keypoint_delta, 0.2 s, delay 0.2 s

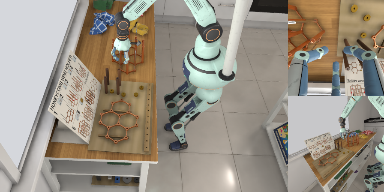R -67 1008 1173, 0 100 1, -50 1 -87, 42, tips 0 -29 147, 25 15 146, -25 14 146. Base. Camera 1189, 4 75 66, 100 -6 0

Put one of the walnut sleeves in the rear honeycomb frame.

R482517453502500502497499494t500499499i500500499m500500500
